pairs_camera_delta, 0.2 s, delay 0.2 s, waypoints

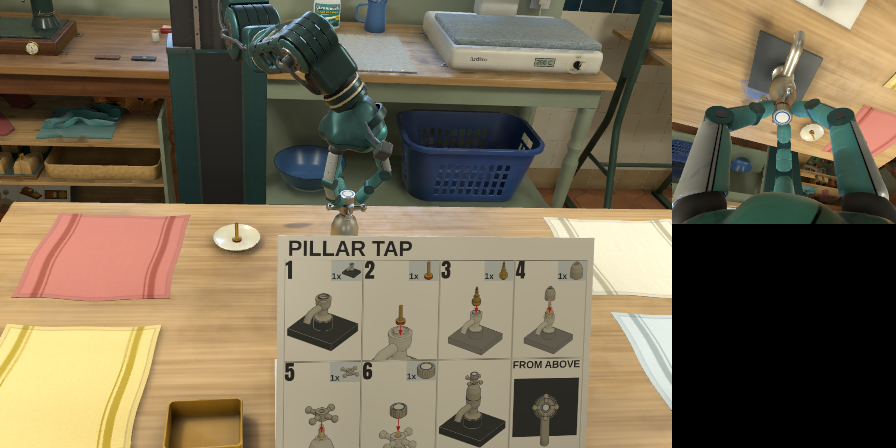R 16 -48 977, -8 83 56, -99 -10 2, 24, tips 0 -22 151, 17 10 152, -17 10 151. Base. Camera 716, 7 -83 -55

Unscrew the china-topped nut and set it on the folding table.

position x=+2 y=+0 z=+0 rotation rx=-3.3 ry=+33.8 rz=+22.0 grip=-3 thumb thumb_x=+0 thumb_y=+5 thumb_z=+2 index index_x=-3 index_y=-2 index_z=+1 middle middle_x=-2 middle_y=+1 middle_z=+1 | base forward=+0 left=+0 turn_left=+0.0
